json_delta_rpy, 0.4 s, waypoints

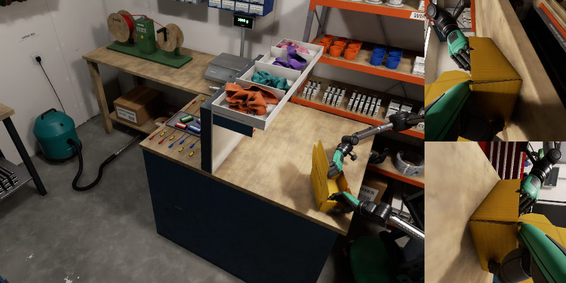R 548 -150 897, 79 10 -60, -8 100 6, 4, tips 13 38 123, 21 57 125, 4 58 124, -12 58 122, -27 60 109. L 546 61 893, 77 -6 -63, 4 100 -5, 5, tips 17 -37 123, 21 -56 124, 4 -57 124, -12 -57 122, -27 -58 110. Base. Camera 1021 976 1982, 5 -77 -63, -100 -7 1

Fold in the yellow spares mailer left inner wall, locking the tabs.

{"right": {"position": {"x": 3.3, "y": -1.4, "z": -14.1}, "rotation": {"roll": 0.0, "pitch": -3.4, "yaw": 1.0}, "grip": 0.00, "thumb": {"thumb_x": 7.0, "thumb_y": 36.0, "thumb_z": -20.0}, "index": {"index_x": -1.3, "index_y": -20.0, "index_z": -9.0}, "middle": {"middle_x": 0.0, "middle_y": -11.0, "middle_z": -5.0}, "ring": {"ring_x": 0.0, "ring_y": -6.2, "ring_z": -2.1}, "little": {"little_x": 0.0, "little_y": -0.2, "little_z": -0.1}}, "left": {"position": {"x": 0.1, "y": 1.6, "z": -13.6}, "rotation": {"roll": -0.2, "pitch": -4.6, "yaw": -1.9}, "grip": 0.00, "thumb": {"thumb_x": 4.1, "thumb_y": -37.4, "thumb_z": -21.2}, "index": {"index_x": -1.1, "index_y": 17.3, "index_z": -8.1}, "middle": {"middle_x": 0.5, "middle_y": 10.2, "middle_z": -5.3}, "ring": {"ring_x": 1.0, "ring_y": 6.0, "ring_z": -2.0}, "little": {"little_x": 0.0, "little_y": 2.0, "little_z": -1.0}}}
